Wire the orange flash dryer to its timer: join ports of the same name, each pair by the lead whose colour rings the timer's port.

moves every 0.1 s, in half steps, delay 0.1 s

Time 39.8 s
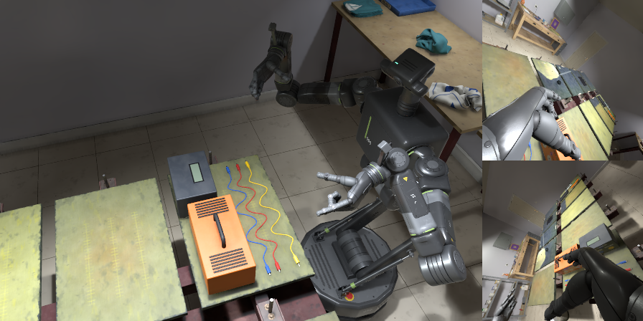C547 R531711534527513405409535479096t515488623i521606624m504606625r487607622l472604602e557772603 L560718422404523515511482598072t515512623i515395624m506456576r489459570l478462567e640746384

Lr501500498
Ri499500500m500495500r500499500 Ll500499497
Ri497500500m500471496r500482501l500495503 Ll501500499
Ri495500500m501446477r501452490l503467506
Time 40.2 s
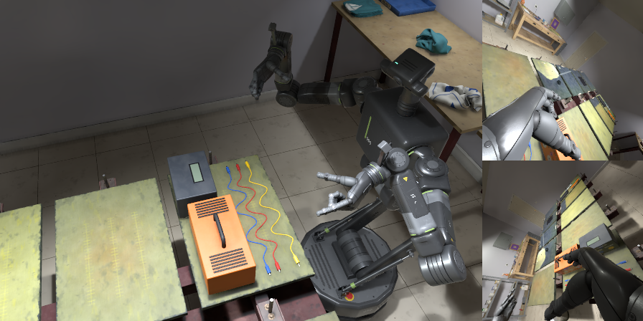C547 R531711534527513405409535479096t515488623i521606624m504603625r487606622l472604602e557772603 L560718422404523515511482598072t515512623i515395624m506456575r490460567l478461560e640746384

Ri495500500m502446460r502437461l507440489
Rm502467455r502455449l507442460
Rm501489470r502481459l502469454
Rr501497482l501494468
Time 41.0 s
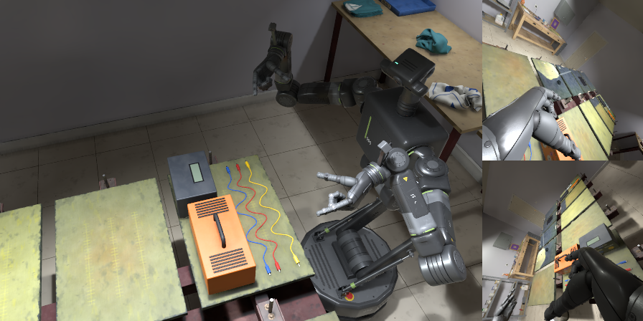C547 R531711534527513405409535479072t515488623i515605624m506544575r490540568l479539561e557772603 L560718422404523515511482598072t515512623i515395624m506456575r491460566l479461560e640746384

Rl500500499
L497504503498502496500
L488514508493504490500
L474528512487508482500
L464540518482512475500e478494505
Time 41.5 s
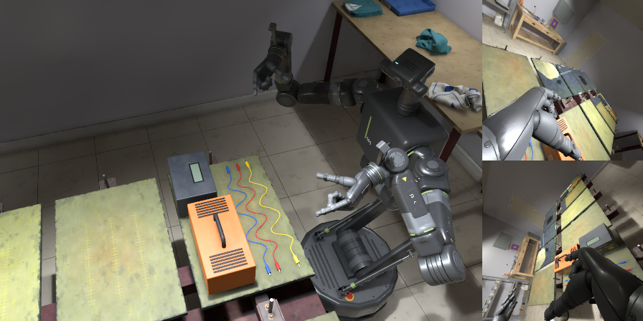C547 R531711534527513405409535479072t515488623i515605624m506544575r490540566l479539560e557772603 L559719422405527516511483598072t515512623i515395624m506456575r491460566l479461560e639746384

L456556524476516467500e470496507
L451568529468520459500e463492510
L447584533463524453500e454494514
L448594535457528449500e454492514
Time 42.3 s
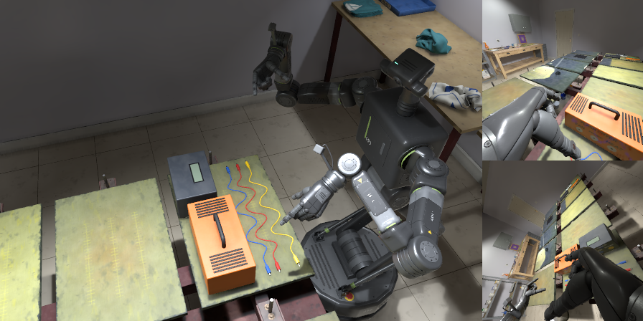C547 R530711534527513405409535479072t515488623i515605624m506544575r490540566l479539560e557772603 L541754433444582512543515589072t515512623i515395624m506456575r491460566l479461560e623744390

L483612512444538440500e450480529
L491604500442538441500e450484531
L500594489443536442500e456484529
L504584479447534445500e460484529
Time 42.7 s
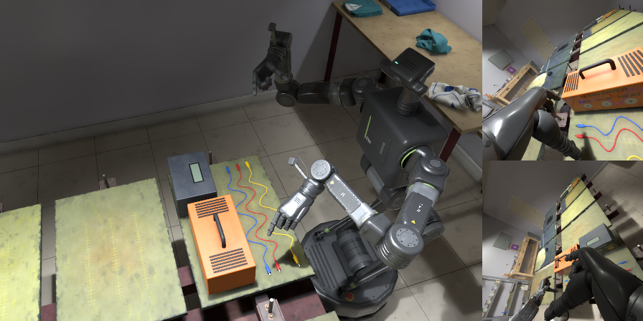C547 R530711534527513404409535479072t515488623i515605624m506544575r490540566l479539560e557772604 L538778435484597485572522566072t515512623i515395624m506456575r491460566l479461560e612740395

L505568473451530450500e465476529
L506556471455526454500e467482528
L506542469460522461500e473486523
L506532471467516467500e480490518
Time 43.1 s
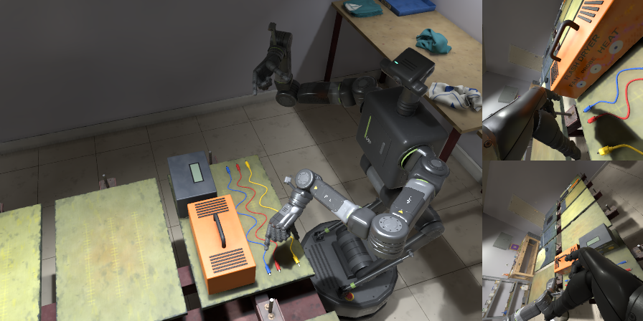C547 R530711534527513404409535479072t515488623i515605624m506544575r490540566l479539560e557772604 L540793428511586451590512541072t515512623i515395624m506456575r491460566l479461560e605736401

L505516473474512477500e485486516
L507510481482508484500
L505506491491506491500
L503502497
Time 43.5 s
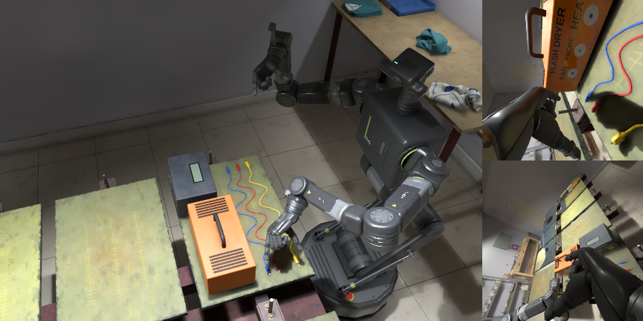C547 R530711534527513405409535479072t515488623i515605624m506544575r490540566l479539560e557772604 L541797422521571433595501531072t515512623i515395624m506456575r491460566l479461560e601734405

hold
hold
hold
hold
hold
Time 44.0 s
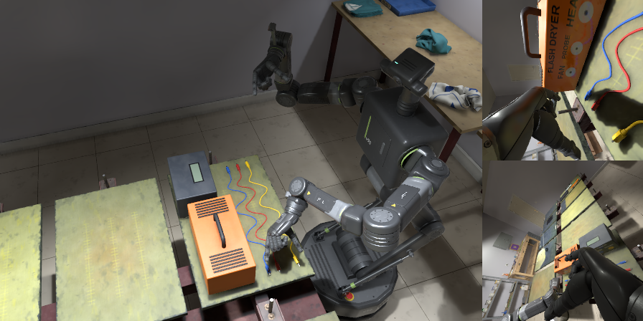C547 R530711534527513404409535479072t515488623i515605624m506544575r490540566l479539560e557772604 L541798422521571433595500530072t515512623i515395624m506456575r491460566l479461560e602734405

L504496500
hold
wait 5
R503500497503500501500
R501504488505498502500
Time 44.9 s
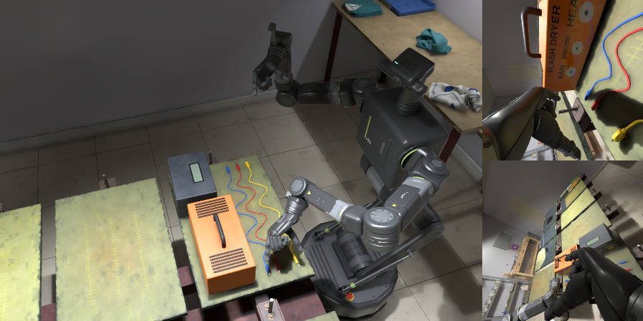C547 R530711534527513405409535479072t515488623i515605624m506544575r490540566l479539560e557772604 L541797422521571433595500530072t515512623i515395624m506456575r491460566l479461560e602734404

R501510478508498503500
R499518468512498503500
R497524460518498505500e493488494
R499530454521496508500e491484495
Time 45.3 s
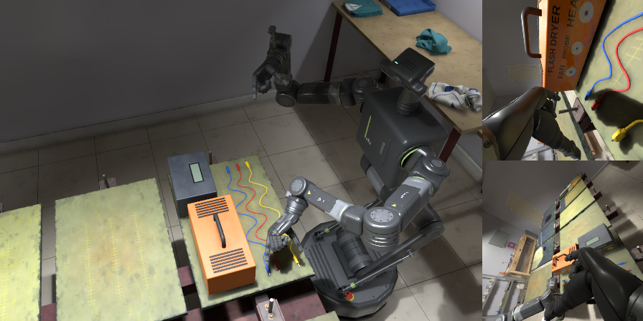C547 R530714530528518406409535480072t515488623i515605624m506544575r490540566l479539559e556771602 L541797422521571433595500530072t515512623i515395624m506456575r491460566l479461560e602734404

R498538448526496510500e490482492
R499546444529494511500e489480485
R497554440534492513500e489478485
R499564439537492514500e489476485
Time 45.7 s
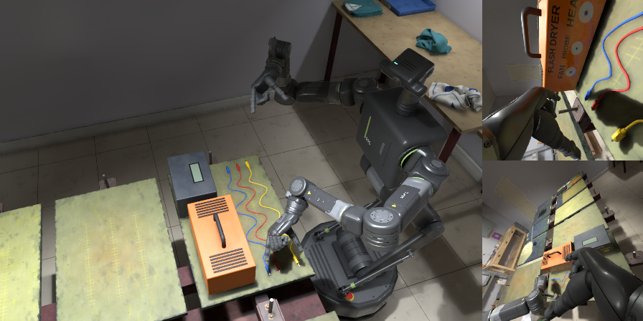C547 R529723520529536412407533483072t515488623i515605624m506544575r490540566l479539559e554767600 L541797422521571433595500530072t515512623i515395624m506456575r491460566l479461560e602734404

R499572439540492515500e488474483
R499578444543492518500e488472483
R497584451547490521500e488470483
R497590460547490522500e490470483
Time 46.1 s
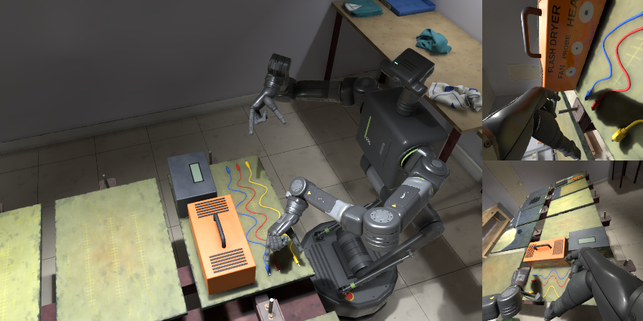C547 R528741507529566430405526486072t515488623i515605624m506544575r490540566l479539559e551760596 L541797422521571433595500530072t515512623i515395624m506456575r491460566l479461560e602734404

R494592468549490522500e490468483
R493594479552488523500e491466484
R489596490555488524500e491466480
R486592502553488524500e493466485
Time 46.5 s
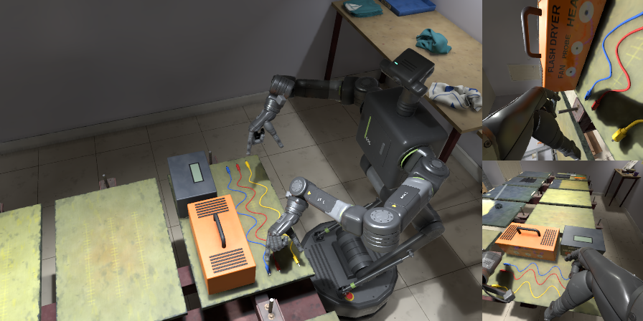C547 R526759503523587456403518486072t515488623i515605624m506544575r490540566l479539559e550755593 L541797422521571433595500530072t515512623i515395624m506456575r491460566l479461560e602734404

R482590515555488524500e494466487
R479584527555488524500e495466485
R476578535555488524500e496468486
R473570543554488522500e497470488
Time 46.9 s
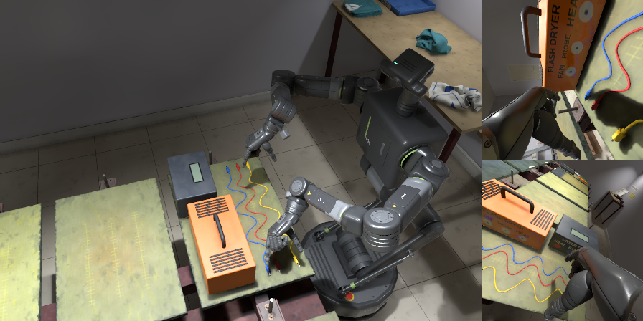C547 R522778506510599494402508482072t515488623i515605624m506544575r490540566l479539559e548749590 L541797422521571433595500530072t515512623i515395624m506456575r491460566l479461560e602734404

R472560550551488521500e499470492
R470550555548490520500e500466489
R469540558545490517500e500470491
R471532557542492514500e500476491
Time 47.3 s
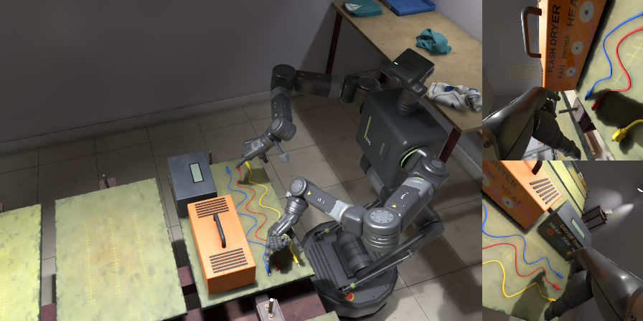C547 R514792519492594534403501475072t515488623i515605624m506544575r490540566l479539559e548740588 L541797422521571433595500530072t515512623i515395624m506456575r491460566l479461560e602734404

R475524555539494513500e500478491
R477518550534494513500e500482491
R479512545529494511500e501480493
R483508541526496508500e501484493
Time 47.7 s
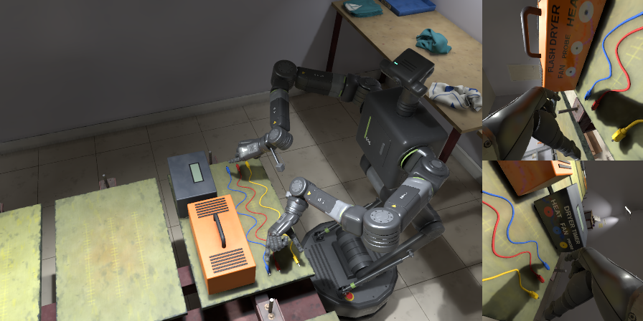C547 R509796529484582555404500471072t515488623i515605624m506544575r490540566l479539559e548737587 L541797422521571433595500530072t515512623i515395624m506456575r491460566l479461560e602734404

R486502533520498506500e501488497
R491502524515498504500e500494496
R494502516508498503500e501494502
Re501496502
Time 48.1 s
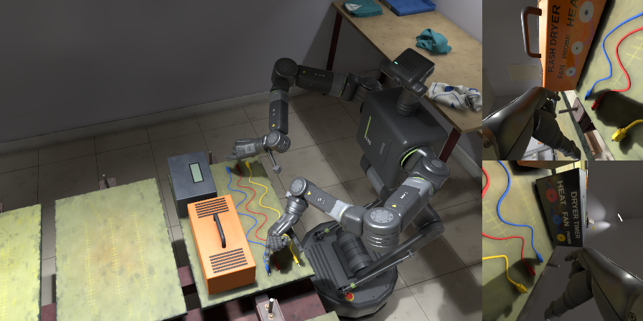C547 R505798537479571567405500469072t515488623i515605624m506544575r490540566l479539559e548734586 L541797422521571433595500530072t515512623i515395624m506456575r491460566l479461560e602734404

R502498504501500502500
hold
hold
hold
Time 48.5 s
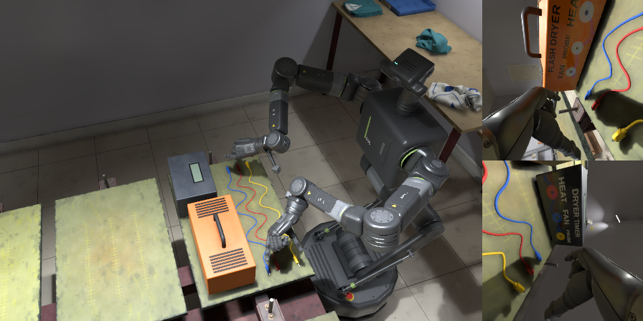C547 R505798537478571567405500469072t515488623i515605624m506544575r490540566l479539559e548734586 L541797422521571433595500530072t515512623i515395624m506456575r491460566l479461560e602734404

hold
hold
R503496501
hold
R503496501
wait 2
Rt500503501i500491502 Lt500497501i500509502
Rt500509502i500490502 Lt500491502i500510502
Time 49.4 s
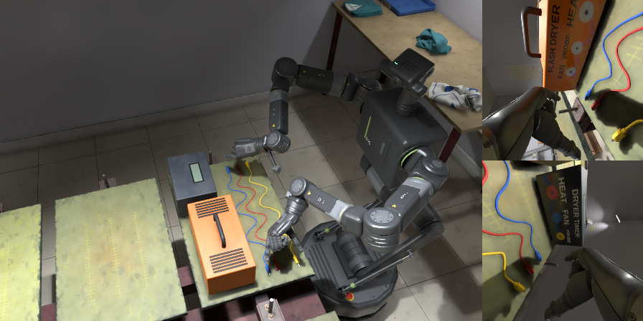C547 R505797537478571567405500469072t515488623i515605624m506544575r490540566l479539559e548734586 L541797422521571433595500530072t515512623i515395624m506456575r491460566l479461560e602734404

Rt500511501i500491501 Lt500489501i500509501
Rt500506500i500495500 Lt500494500i500505500
Rt500503500i500496500 Lt500497500i500504500
Ri500499500 Li500501500
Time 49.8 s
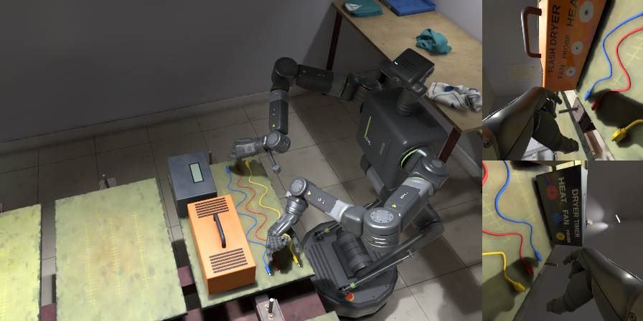C547 R505797537478571567405500469056t515498624i515594625m506544575r490540566l479539559e548734586 L541797422521571433595500530056t515502624i515406625m506456575r491460566l479461560e602734404

R503498501t500507501i500494501m500500499r500500499 Lt500493501i500506501m500500499r500500499l500500499
Rt500502500i500499500r500501500 Lt500498500i500501500
Rt500502500i500496500r500500499 Lt500497500i500504500
Rt500508500i500491500m500500497r500500498l500501498 Lt500492500i500509500m500500497r499500498l500499498
Rt500501500i500499500m501500500r500499500l501500500 Lt500499500i500501500m501500500r499500500l500500501
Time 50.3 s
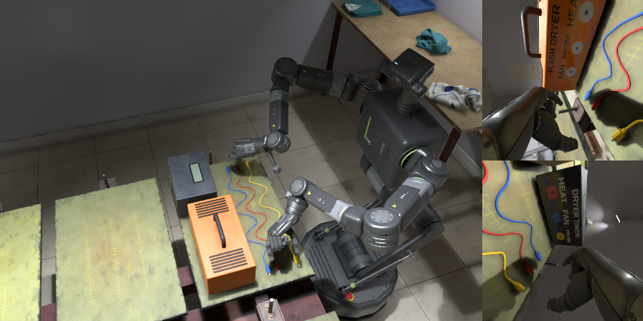C547 R505797537478571567405500469051t515501625i515590626m506544574r490540566l479539559e548734586 L541797422521571433595500530051t515499625i515410626m506456574r491460566l479461559e602734404

Rt500499500i500505500m500500501r500500501l500500501 Lt500502500i500495500m500500501l500500501
Rt500496499
Rm500500501 Lr500500501
hold
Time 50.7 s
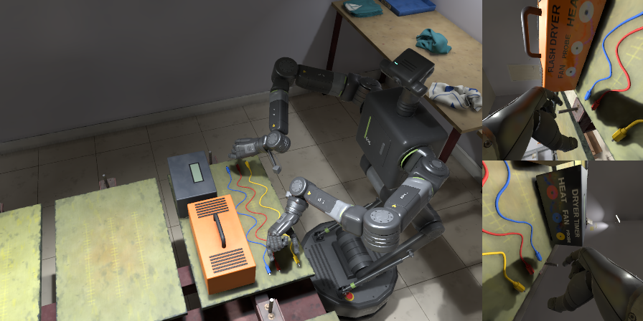C547 R505797537478571567405500469051t515502625i515591626m506544574r490540566l479539560e548734586 L541797422521571433595500530051t515498625i515409626m506456574r490460566l478461560e602734404

hold
R515508504502500495500 L505512506500500496500
R534526511504500489500 L509536516502500486500
R554546517505502482500 L510560522505498478500
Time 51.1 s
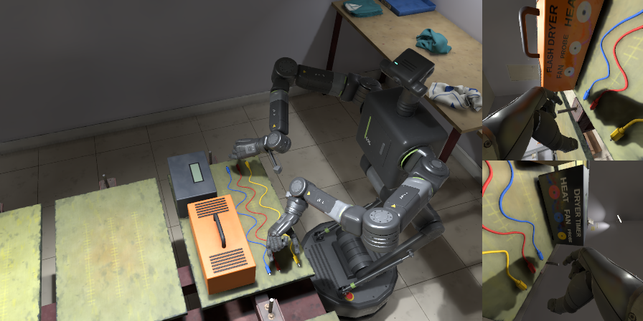C547 R507799538479571568405502469052t515502624i515592626m506544574r490540566l478539560e548734586 L542799423523571433595498530052t515499625i515408626m506456574r490460566l478461560e601735405

R570562523508502479500 L511574524507498477500e471530524
R564564519506502480500 L511570519505500482500
R541558512505500487500 L509554511
R526544508 L514532507
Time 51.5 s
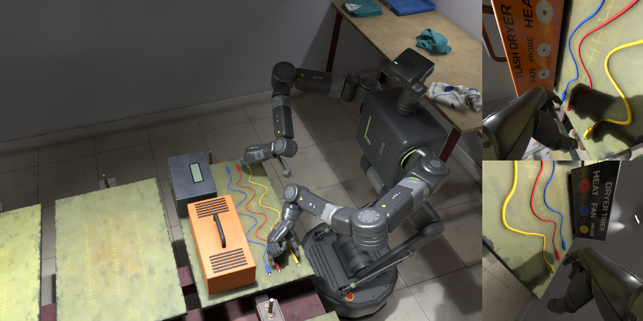C547 R519811542489570571406516470052t515502624i515592626m506544574r490540566l478539560e548740587 L544813427533569436594483530052t515499625i515408626m506456574r490460566l478461560e596740409

R523528507 L526514508
R526508508 L531498510
R526494508 L528486509
R510478502e501482502 L519474507
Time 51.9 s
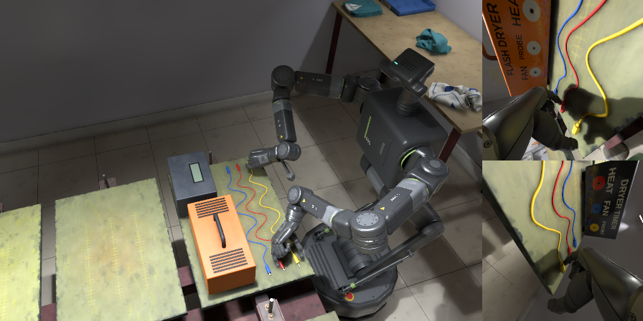C547 R524816543490569571406517470052t515502624i515592626m506544574r490540566l478539560e548744588 L549816428533569436594483530052t515499625i515408626m506456574r490460566l478461560e597743408

R483464492 L508466503
R448468477 L500470500
R421484466 L497482499
R424506468 L500494500
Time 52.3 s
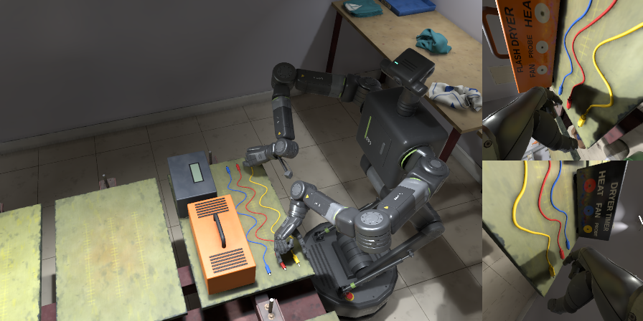C547 R518811540490569571406517470052t515502624i515592626m506544574r490540566l478539560e548740587 L550811429533569436594483530052t515499625i515408626m506456574r490460566l478461560e598741407

R451524478500500500500
R474530490
R480522494
R480508494e499504487
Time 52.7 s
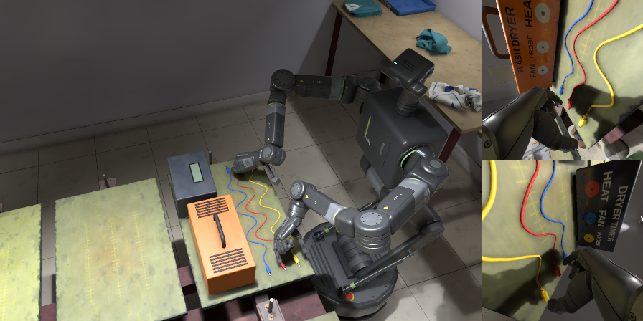C547 R508815536491569572406518471052t515502624i515592626m506544574r490540566l478539560e547744581 L550810429533569436594483530052t515499625i515408626m506456574r490460566l478461560e598740407

R479494492e500494489
R484478494e500488496
R495464498e501482502
R503468501e501484508
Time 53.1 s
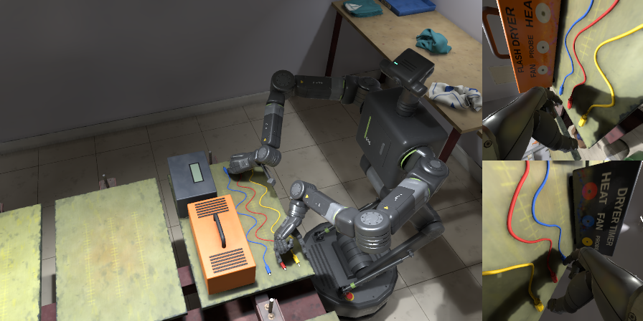C547 R504813535490569571406518470052t515502624i515592626m506544574r490540566l478539560e547742579 L550810428533569436594483530052t515499625i515408626m506456574r490460566l478461560e598740407

R503482503e501488502
R503494503e501494502
hold
hold
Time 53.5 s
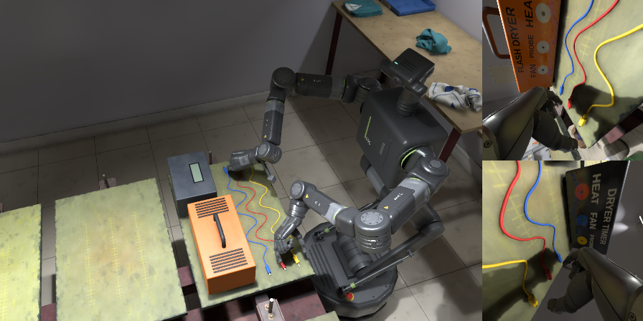C547 R504810535490569571406518470052t515502624i515592626m506544574r490540566l478539560e547741579 L550810429533569436594483530052t515499625i515408626m506456574r490460566l478461560e598740407

R501494502t500502499i500498500 L499492498t500499500i500502500
R498488501499500503500t500507494i500493492 L494488496499500503500t500496498i500507492
R487484501497498508500t501513485i500490487 L478484486497500508500t500492492i500510487
R474488501495498513500t501511484i501489483 L461486476495500513500t500490486i501511483e497494503
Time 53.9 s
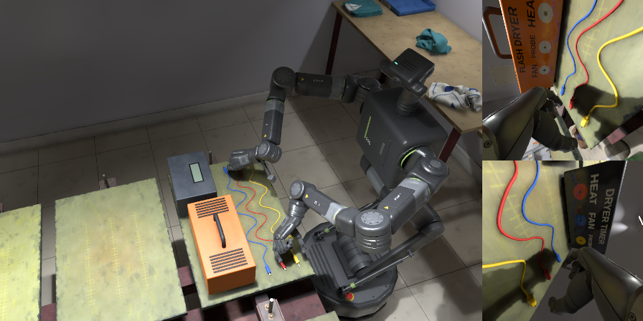C547 R503809535489570571406516470044t516507621i515586622m506544574r490540566l478539560e547740580 L549809428532569435594484530046t515496624i515414622m506456574r490460566l478461560e598740407

R463494501493496519500t501510488i501490488 L444494468495500518500t500490484i501510488e495498504
R460500498494496520500t500511494i501490494 L436500465494500520500t501491488i501510494e491506509
R466502498494498516500t500510498i501490499 L448502473496500515500t501488494i501510499e493504508
R479502498496498511500t500504499i501495500 L468500482496500511500t501490498i500505500e495506504
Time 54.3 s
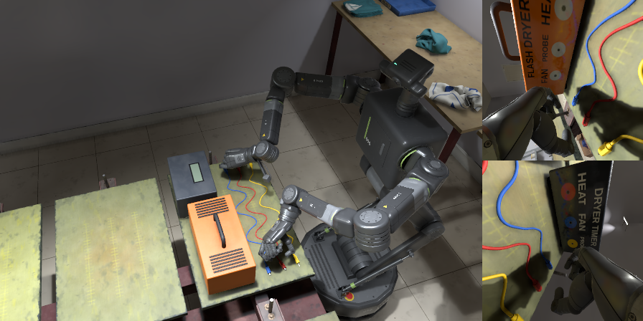C547 R495809535479571568405503467020t517523606i517572608m506544574r490540566l478539560e547741580 L536809421524570433595497531024t516481607i517428608m506456574r490460566l478461560e597740408

R492500501t501504500i501495500 L488498492t501491499i501505500e500502500
Rt500496500i500499499 Lt500502499i500501499
Rt500500499i501495498m500500498r500500498l501500498 Lt500501499i501504498m500500498r500500498l501500498
Rt500501500i500498500m499500500r499500500l501500500 Lt500502500i500502500m501500500r501500500l501500500
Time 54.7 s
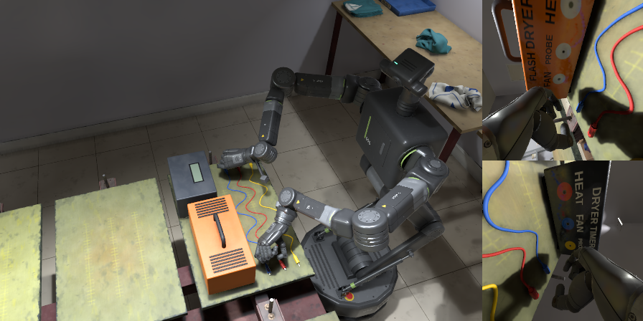C547 R493809535477571567406500467017t517524606i517568607m506544574r490540566l478539560e547741581 L534808420522570432595500531017t517476606i517432607m506456574r490460566l478461560e597740408

Rm500500501r500500501 Lt500497501
Rt500503501i499501501m500500501r500500501l500500501 L500498500t501496500m500500501r500500501l500500501
Rt500503499i500496499m500500499r500500499l500500499 Lt501496501i500500501
Rt500501500i500499500m500500499r500500499l500500499 Lt501502506i499496507
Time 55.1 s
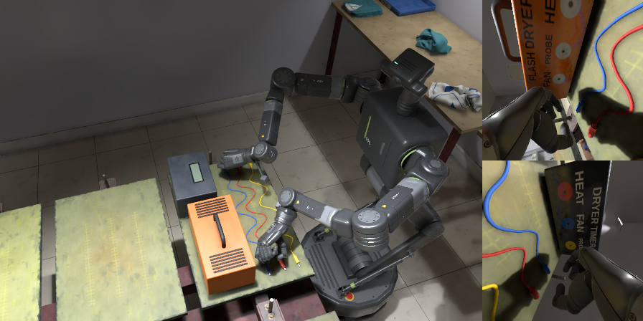C547 R493809535477571567406500467014t517526607i517566608m506544574r490540566l479539560e547741581 L534809419522570432595500531014t517474606i517434608m506456574r490460566l479461560e597740408

Rt501504499i501496499m500500499r500500498 Lt500514515i498484515
Rt501500501i500502501m500500501r500500501l500500501 Lt498523516i498478515
Lt500521511
Lt499512504i500489503
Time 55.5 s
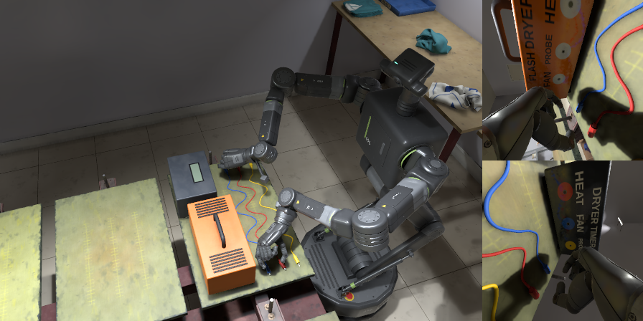C547 R493809535477571567406500467010t518529606i518564607m506543574r490540565l479539559e547741581 L534809420522570432595500531039t517490622i515415624m506456574r490460566l479461560e597740408

L503498501t499505501
hold
hold
Lt499501500
hold
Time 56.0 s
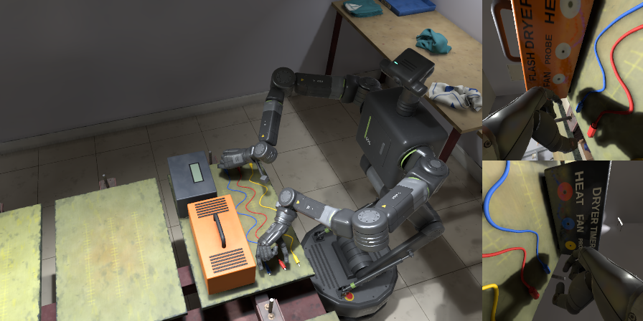C547 R493809535477571567406500467012t518528607i518566608m506543574r490540566l478539560e547741581 L534809420522570432595500531052t515499624i515408625m506456574r490460566l479461560e597740408

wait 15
R503498501500496500500 L526500514503500497500
R504498500500492500500 L555502530505500491500
R504496500500490500500 L583504543505502487500
R503496501498492501500 L597504548506502484500e509498491
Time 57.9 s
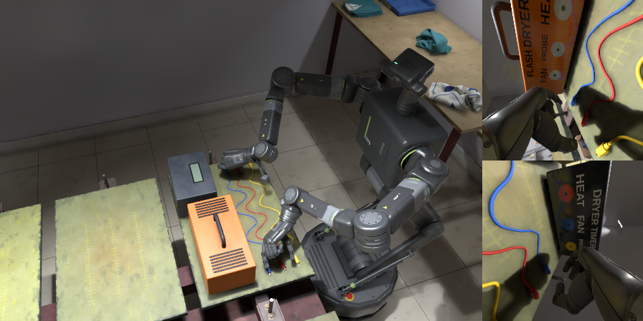C547 R493809534474571566407501463012t518528607i518566608m506543574r490540566l478539560e547741581 L541809423525571434595496531052t515499624i515408625m506456574r490460566l479461560e598740407

R503496501498494501500 L597508548507500481500e505498496
R503498501 L585512543506498484500
L554526528504500489500
L529536515
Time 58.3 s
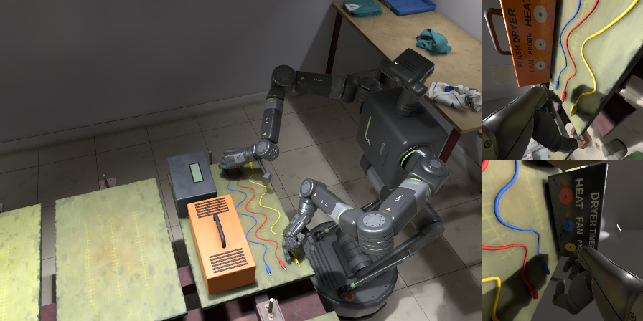C547 R494809534472571565408500460012t518528607i518566608m506543574r490540566l478539560e547741583 L559812432532570436594484530052t515499624i515408625m506456574r490460566l479461560e599740406

L521528508
L526508508
L520482506
L503464501
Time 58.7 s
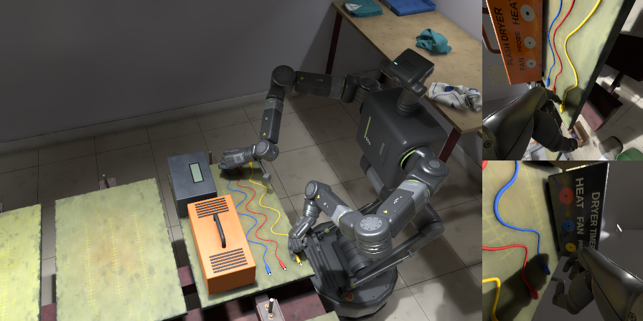C547 R493809534472571565408500460012t518528607i518566608m506543574r490540566l478539560e547741583 L564816434532570436594483529052t515499624i515408625m506456574r490460566l479461560e599744406

L463464486e501474502
L428480471e494478507
L420500468
L434516475
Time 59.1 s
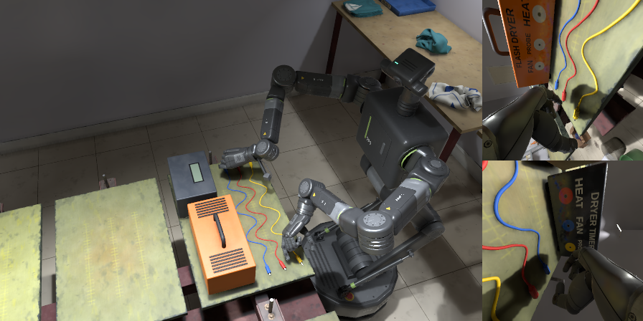C547 R493809534472571565408500460012t518528607i518566608m506543574r490540566l478539560e547741583 L553811430533570437594483530052t515499624i515408625m506456574r490460566l479461560e599740406

L466524487500500500500
L497526497
L520514506
L526494508
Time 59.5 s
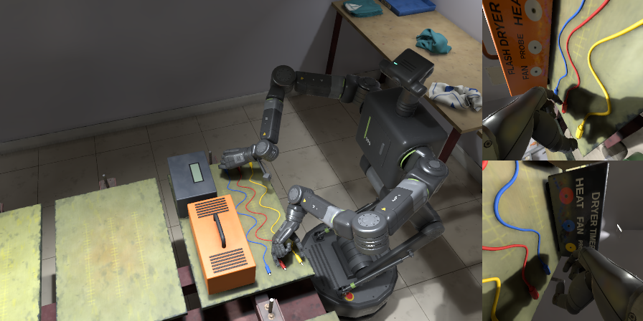C547 R493809534472571565408500460012t518528607i518566608m506543574r490540566l478539560e547741583 L549816428533570437594482530052t515499624i515408625m506456574r490460566l479461560e597743407

L518474505
L505462502
L500470500
hold
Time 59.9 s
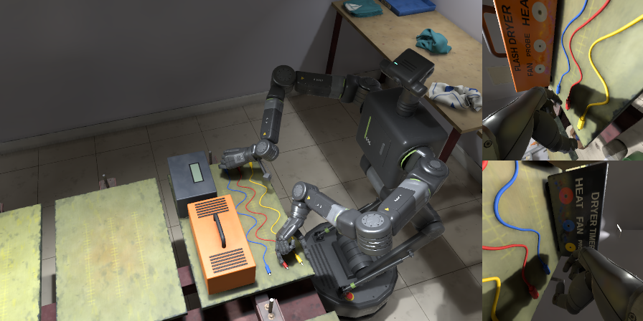C547 R494809534472571565408500460012t518528607i518566608m506543574r490540566l478539560e547741583 L551811429533570437594483529052t515499624i515408625m506456574r490460566l479461560e599741406

hold
hold
L498492501498500501500t500497498i500508492
L492488497497500503500t500492493i500513484
L475486487497500508500t501487484i501512483
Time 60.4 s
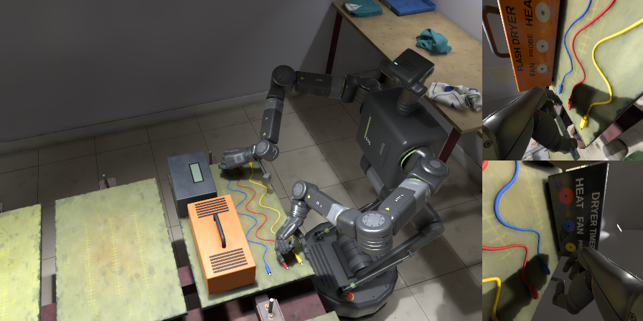C547 R493809534472571565408500460012t518528607i518566608m506543574r490540566l478539560e547741583 L551810429533570436594483530047t515497624i515414622m506456574r490460566l479461560e599740406

L454488477496500515500t501489485i501510490e497492503
L437492467495500518500t501490489i501510497e493496508
L432498465494500520500t501489495i501511499e488504512
L444502473496500515500t501493498i501505500
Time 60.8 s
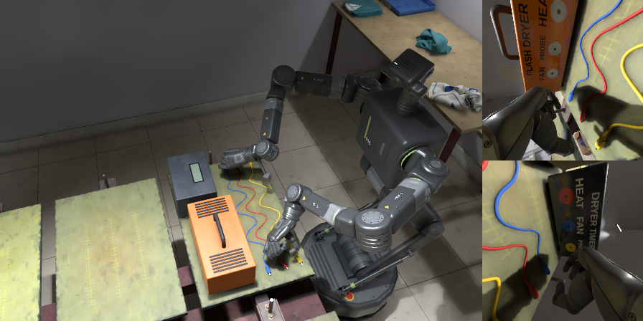C547 R494809534472571565408500460012t518528607i518566608m506543574r490540566l478539560e547741583 L540808423526571434595493530025t516482608i517428608m506456574r490460566l479461560e598739407

L464502483496502511500i500504500
L483500492i500502500
L497498497499500503500
Lt500497500
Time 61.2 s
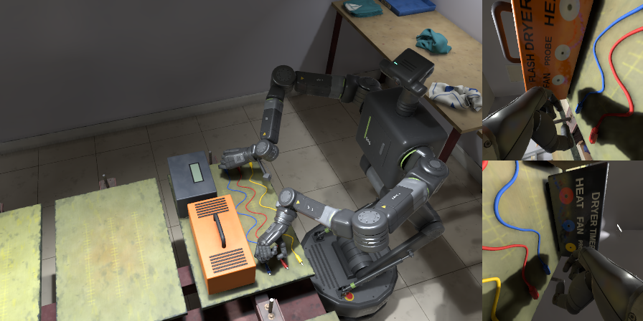C547 R493809534472571565408500460012t518528607i518566608m506543574r490540566l478539560e547741583 L533809420521571433595500530017t517476606i517433608m506456574r490460566l479461560e597741408

Lt500496500
Lt500498499i501503499
R498504501 L500504500t500499500i500501500
R493512499501502502500 L497512499t500497499i500504499m500500499r500500499l500500499
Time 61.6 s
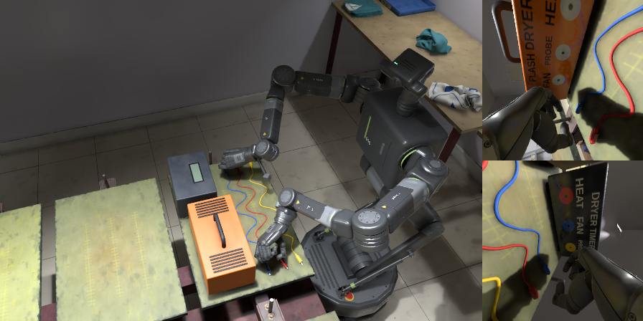C547 R493809534472571565408500460012t518528607i518566608m506543574r490540566l478539560e547741583 L533809420521571433595500530013t517473606i518435607m506456574r490460566l479461560e597741408

R488528497 L492526497500498500500t500499500i499499500m500500501r500499500l501500500
R483542497500502500500 L488542497t500499500i500499500m500500501r500499500l501500500
R484548498500502500500 L489548496m500500501r500500501
R493544499 L496544500
